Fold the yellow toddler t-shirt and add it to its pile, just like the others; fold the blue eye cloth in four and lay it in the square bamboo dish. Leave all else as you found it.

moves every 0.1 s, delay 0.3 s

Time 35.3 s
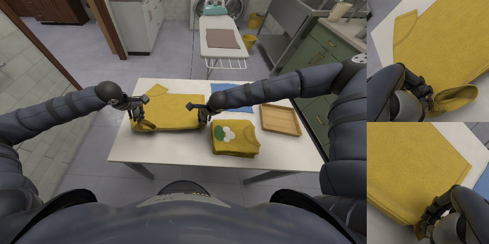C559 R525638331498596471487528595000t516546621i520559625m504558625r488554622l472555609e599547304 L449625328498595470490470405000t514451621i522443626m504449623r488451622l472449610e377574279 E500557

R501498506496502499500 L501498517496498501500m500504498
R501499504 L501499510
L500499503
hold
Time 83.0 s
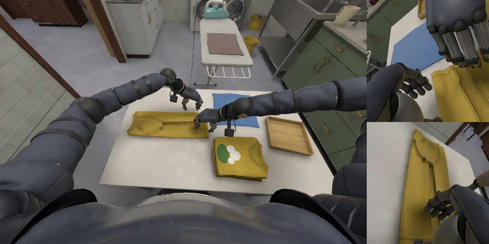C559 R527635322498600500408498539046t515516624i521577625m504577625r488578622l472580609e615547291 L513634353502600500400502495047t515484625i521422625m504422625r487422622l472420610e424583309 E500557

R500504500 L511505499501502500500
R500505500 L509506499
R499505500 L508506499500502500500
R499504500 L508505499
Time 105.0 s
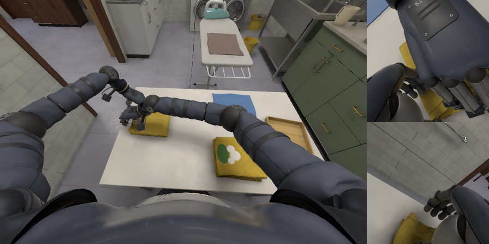C559 R435639330479598501403479515050t515514624i521579626m504579625r487580621l472581609e545591306 L437639354476597502403476505049t515485624i521421625m504421625r487421622l472419609e388578290 E500557

R496500500 L496501500
R493501499 L494502501
R492501499 L493502501
R492501499 L492502501
R492502500 L491503501
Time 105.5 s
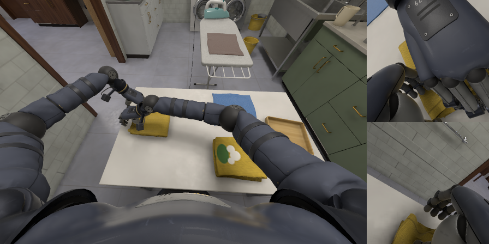C559 R434639330479598501403479515050t515514624i521579626m504579625r487580621l472581609e544591306 L435639354476597502403475505049t515485624i521421625m504421625r487421622l472419609e387578290 E500557

R492503499 L491503501
R491503499 L491503501
R490504499 L491505502
R491506499 L490506501
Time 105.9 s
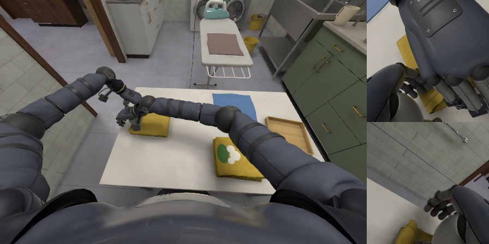C559 R430640330479598501403479515050t515514624i521579626m504579625r487580621l472581609e540591305 L432640355476597502403476505049t515485624i521421625m504421625r487421622l472419609e387578289 E500557

R491507498 L491506501
R493507499 L492505501
R495504500 L496503500
hold
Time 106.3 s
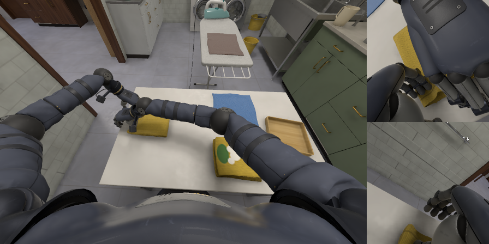C559 R426642329479598501403479515050t515514624i521579626m504579625r487580621l472582609e536592304 L428642356476597502403476505049t515485624i521421625m504421625r487421622l472419609e387579288 E500557

L500500500
R501499500 L500499500
R500496499e501495503 L500495500
R500492500 L500492500
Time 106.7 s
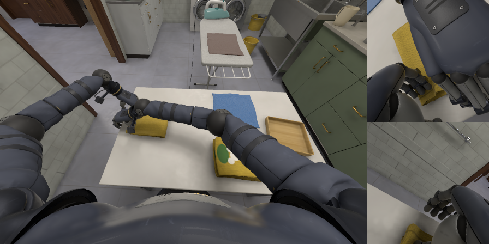C559 R424644329479598501403479515050t515514624i521579626m504579625r487580621l472581609e533592302 L426643356476597502403476505049t515485624i521421625m504421625r487421622l472419609e386579288 E500557

R500489500 L500489500
R501488500 L500487500
R501487500 L501486500
R500487500 L501487500
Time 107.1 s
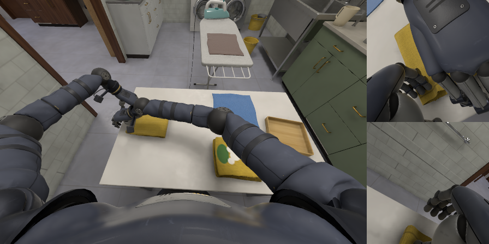C559 R424642329479598501403479515050t515514624i521579626m504579625r487580621l472581609e533591303 L426641356476597502403475505049t515485624i521421625m504421625r487421622l472419609e386578288 E500557

R499488499 L500489500
R500490499 L500490500
hold
R500498500 L500498500
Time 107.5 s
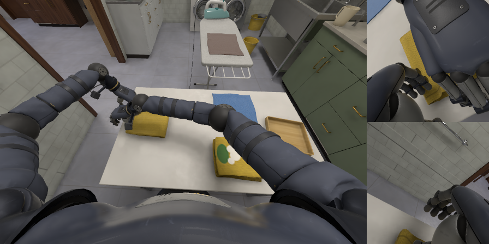C559 R424636329479598502403479515050t515514624i521579626m504579625r487580621l472581609e534588305 L426636356476597502403475505049t515485624i521421625m504421625r487421622l472419609e385577288 E500557

L500500499499500500500
hold
hold
R506497499500501500500 L501499500
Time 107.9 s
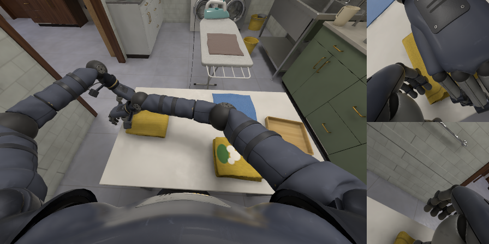C559 R424634329479598501403479515050t515514624i521579626m504579625r487580621l472581609e534587305 L426634356476597502403475505049t515485624i521421625m504421625r487421622l472419609e385576288 E500557

R512495498500502500500 L501498500
R516494497500503499500 L502497500
R517493496499503499500 L502497500e499495501
R520492495499504499500 L502496499
